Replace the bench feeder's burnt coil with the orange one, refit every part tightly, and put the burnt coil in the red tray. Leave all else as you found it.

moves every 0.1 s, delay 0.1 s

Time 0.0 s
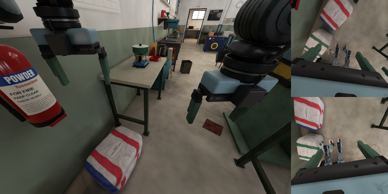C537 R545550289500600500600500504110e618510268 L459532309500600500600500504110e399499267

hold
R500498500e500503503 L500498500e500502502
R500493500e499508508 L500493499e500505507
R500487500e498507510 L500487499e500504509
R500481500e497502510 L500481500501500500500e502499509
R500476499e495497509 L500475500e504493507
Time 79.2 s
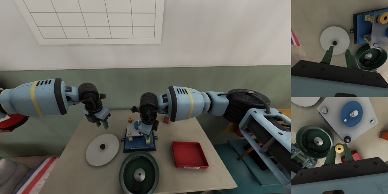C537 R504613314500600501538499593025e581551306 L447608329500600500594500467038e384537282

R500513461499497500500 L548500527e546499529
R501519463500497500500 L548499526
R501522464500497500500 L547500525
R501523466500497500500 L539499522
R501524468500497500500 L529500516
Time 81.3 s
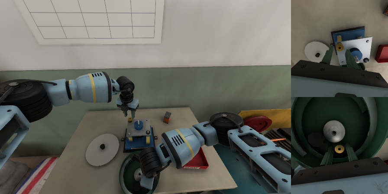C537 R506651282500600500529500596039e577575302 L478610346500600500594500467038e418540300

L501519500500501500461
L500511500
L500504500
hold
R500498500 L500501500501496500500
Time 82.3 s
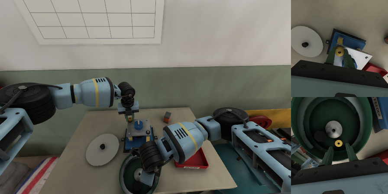C537 R506638283500600500537500593039e578570303 L478616346500600500596500528025e419543300

R516477517500546500500 L500500500500445500500
R518485520500553500500 L500500500501444500500e501494501
R518488520501554500500 L499500500501445500500
R519488519501554500500 L499500500500445500500
R518488519501554501500 L499500500500444500500
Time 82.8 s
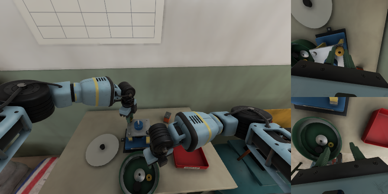C537 R515626292500600500595500530069e590566301 L478616346500600500527500596025e420541300

R518489519500554501500 L499500500501445500500
R518489520500554500500 L499500500501445500500e502493499
R518488520500554500500 L499500499501445500500
R518488519501553500500 L499500499501445500500
R518489519500554500500 L499500499500445500500
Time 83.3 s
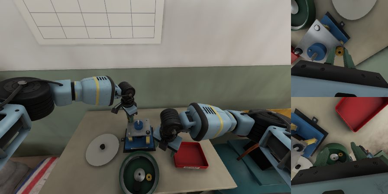C537 R525620303500600500577500436070e601566297 L478616346500600500432500573025e421539300

R517488519500554500500 L499500499500445500500
R518488520501554500500 L500500499500444500500e503492500
R518488519501554500500e512494495 L500500499500444500500
R518488519500554500500 L500500499501445500500
R518488520500554500500 L500500499501445500500
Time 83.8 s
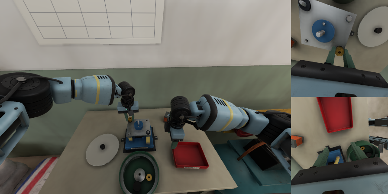C537 R534614313500600500488500401070e608564293 L478616346500600500402500480025e422536300

R518488520501554500500 L500500499500444500500
R518489519501553500500 L500500499500445500500
R518488519500553500500 L500500499500445500500e505490499
R517489518500551500500 L500500499500445500500
R514491515500543499500 L500500499500445500500
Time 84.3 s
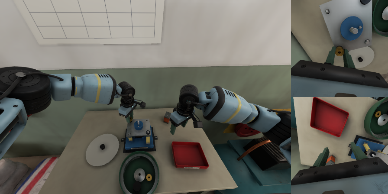C537 R544608324499600499410499456070e613562290 L478616346500600500466500406025e423532300

R511493512500533499500 L500500500501449500500
R506496507501518500500 L500500500501464500500
R502498502501506500500 L500500500501480500510
L500500500501492500509
hold
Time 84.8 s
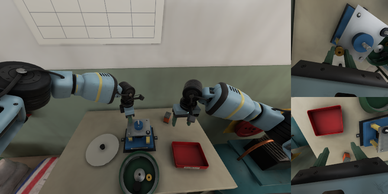C537 R548605328500600500400500495070e614561290 L478616346500600500531500405034e425529300

R499500500500500500500
L500500500500505500500
L500500500500524500500
L500500500500544500500
L500500500500554500500
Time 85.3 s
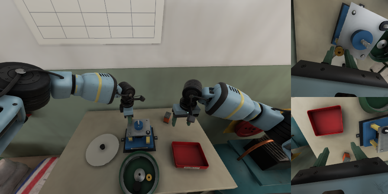C537 R548605328500600500400500495070e614561290 L478616346500600500509500400034e425529300

L500500500500557500500
L500500500500557500500
L501501500500557501500
L500500501500556501500e499505501
L500500500499556500500
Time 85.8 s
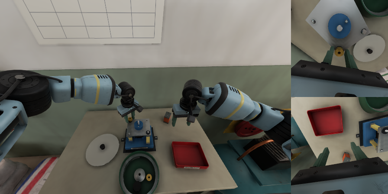C537 R548605328500600500400500495070e614561290 L478616346500600500418500443034e422534300

L500500500499556500500
L500500500500556500500
L500500500500557500500
L500501499500557500500
L500500500500556500500e499503500
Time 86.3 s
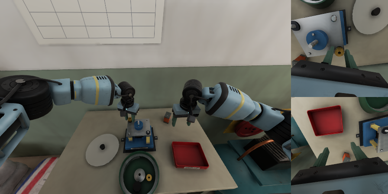C537 R548605328500600500400500495070e614561290 L478616346500600499409500542034e421537300

L500500500500557500500
L500500500500557500500
L500501500500556500500
L500500500500556500500
L500500501500556500500
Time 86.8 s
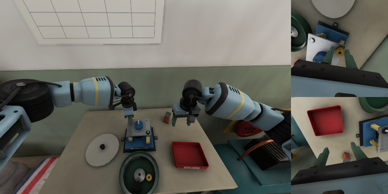C537 R548605328500600500400500495070e614561290 L478616346500600500491500600034e420540300

L500500500500556501500e500501500
L500500500500557501500
L500500500500557500500
L500501500499554500500
L500500500500540500500
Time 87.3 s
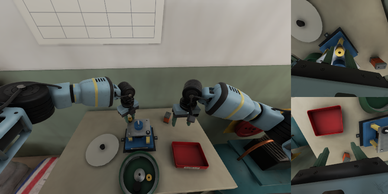C537 R548605328500600500400500495070e614561290 L478616346500600500581500559034e419542300

L500500500500523500466
L500500500500511500500
hold
hold
hold
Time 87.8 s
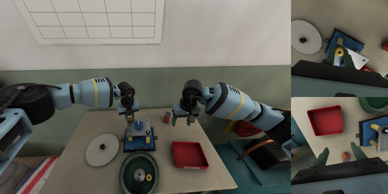C537 R548605328500600500400500495070e614561290 L478616346500600500595500531025e418543300

hold
L500500500500476500500
L500500500500453500500e503494500
L500500500500445500500
L500500500500444500500
L500500500500443500500
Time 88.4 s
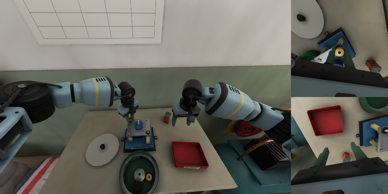C537 R548605328500600500400500495070e614561290 L478616346500600500558500581025e419541300

L500500500500443500500
L500500500500443500500
L500500500500443500500e501493500
Re501497500 L500500500501443500500
L500500499501443500500
